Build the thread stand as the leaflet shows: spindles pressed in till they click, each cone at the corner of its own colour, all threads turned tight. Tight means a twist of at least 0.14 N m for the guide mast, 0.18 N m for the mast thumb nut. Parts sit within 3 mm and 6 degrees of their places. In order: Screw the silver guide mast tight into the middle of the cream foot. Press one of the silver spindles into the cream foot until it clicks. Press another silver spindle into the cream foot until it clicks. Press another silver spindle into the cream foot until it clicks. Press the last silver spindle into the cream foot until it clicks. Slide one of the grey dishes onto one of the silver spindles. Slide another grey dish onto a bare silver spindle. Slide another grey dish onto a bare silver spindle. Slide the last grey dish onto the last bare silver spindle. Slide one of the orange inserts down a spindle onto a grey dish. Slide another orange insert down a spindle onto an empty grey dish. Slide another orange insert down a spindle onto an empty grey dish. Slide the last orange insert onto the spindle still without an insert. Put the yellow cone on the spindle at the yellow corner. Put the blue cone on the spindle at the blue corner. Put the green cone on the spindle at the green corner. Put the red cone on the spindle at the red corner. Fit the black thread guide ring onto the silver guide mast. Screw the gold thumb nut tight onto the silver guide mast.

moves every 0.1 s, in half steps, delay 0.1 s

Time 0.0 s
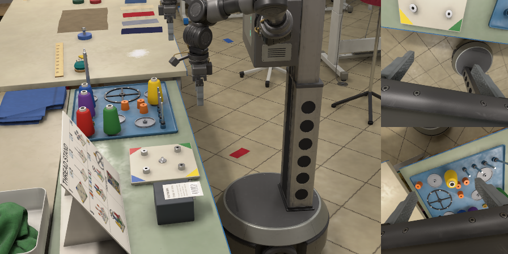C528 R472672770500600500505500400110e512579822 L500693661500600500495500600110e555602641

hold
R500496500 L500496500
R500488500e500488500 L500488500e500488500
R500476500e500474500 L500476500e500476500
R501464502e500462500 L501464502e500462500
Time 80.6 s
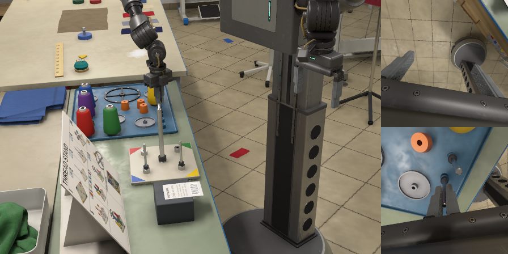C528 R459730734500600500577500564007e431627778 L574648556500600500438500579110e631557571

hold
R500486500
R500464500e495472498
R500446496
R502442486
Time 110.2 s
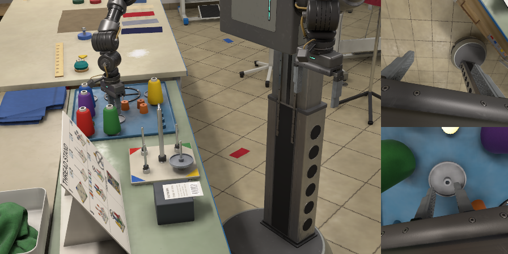C528 R414737727500600500436500577036e428624768 L574648556500600500438500579110e631557571

R500500500
hold
R500502500
R500514500
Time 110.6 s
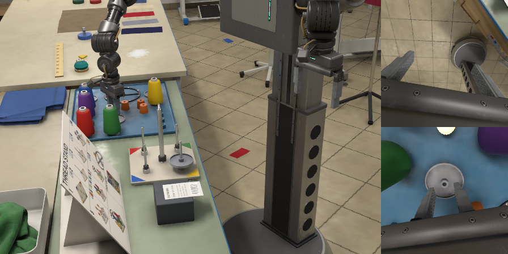C528 R414738727500600500436500577036e428625769 L574648556500600500438500579110e631557571

R499530498
R500534500
R500530500
R500520500
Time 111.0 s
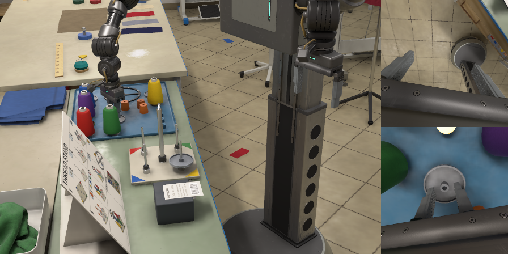C528 R413743727500600500436500577036e428628767 L574648556500600500438500579110e631557571

R500512500
hold
hold
hold
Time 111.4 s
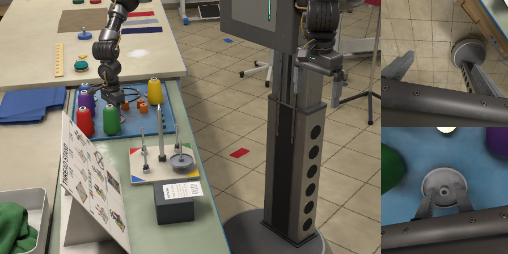C528 R413746727500600500436500577036e429630765 L574648556500600500438500579110e631557571

R500500500500500500464
hold
hold
hold
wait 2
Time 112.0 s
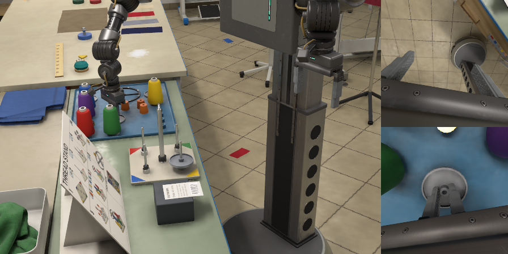C528 R413746727500600500436500577018e429630765 L574648556500600500438500579110e631557571

R502488499
R505466498
R519444494
R536434487500502500500
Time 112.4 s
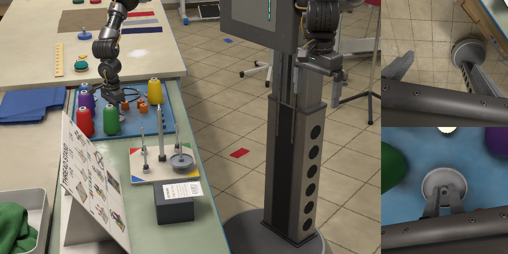C528 R414743727500600500436500577017e429628767 L574648556500600500438500579110e631557571

R555434476
R569436463
R570444452e490472478
R564452441
